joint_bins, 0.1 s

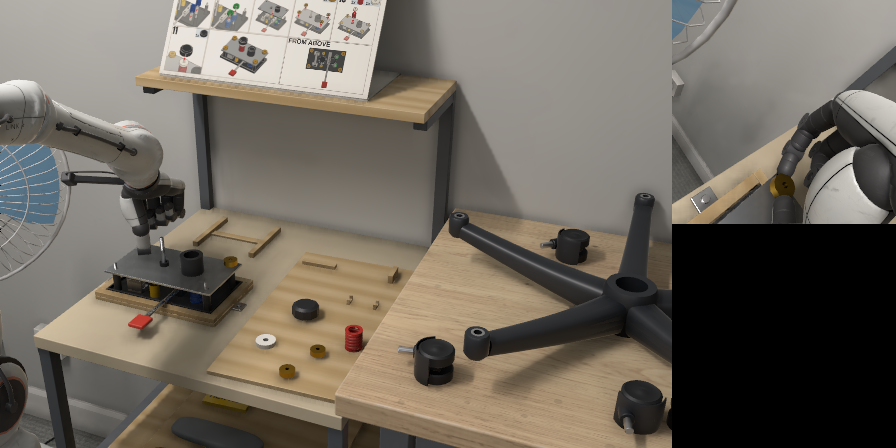R joints -7 2 118 26 30 -56, 604 143 59, 5 3 -100, 87 48 5, 8, tips 20 45 155, 29 84 157, 9 63 98, -14 59 87, -31 57 79. Torso joints 342. Base. Camera -494 -786 785, 81 39 -44, 43 -90 1

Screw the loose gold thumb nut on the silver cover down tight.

128 128 128 128 128 128 0 129 128 128 128 128 128 128 128 128 128 128 128 128 128 128 128 128 128 128
